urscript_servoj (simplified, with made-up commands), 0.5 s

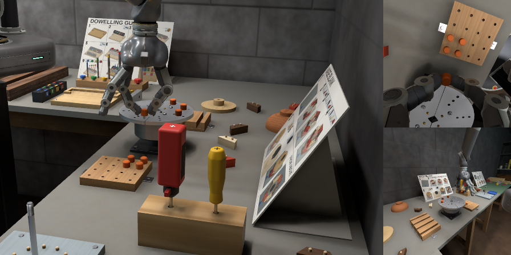R joints -61 37 -52 116 24 56 112, 509 151 163, -1 -1 -100, -77 -64 2, 12, tips 0 -20 175, 30 96 175, 0 15 178, -30 99 175. Torso joints 785. Camera 1241 -630 478, -57 76 -33, 80 61 3
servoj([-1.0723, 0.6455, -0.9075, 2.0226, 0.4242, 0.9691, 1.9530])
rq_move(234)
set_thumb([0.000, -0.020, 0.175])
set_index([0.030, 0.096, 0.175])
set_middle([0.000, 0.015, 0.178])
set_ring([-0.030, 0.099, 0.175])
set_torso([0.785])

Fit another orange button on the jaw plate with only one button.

servoj([-1.1787, 0.7011, -0.8892, 1.9481, 0.4168, 1.0274, 2.0853])
rq_move(255)
set_thumb([0.000, -0.011, 0.172])
set_index([0.030, 0.094, 0.176])
set_middle([0.000, 0.001, 0.172])
set_ring([-0.030, 0.094, 0.177])
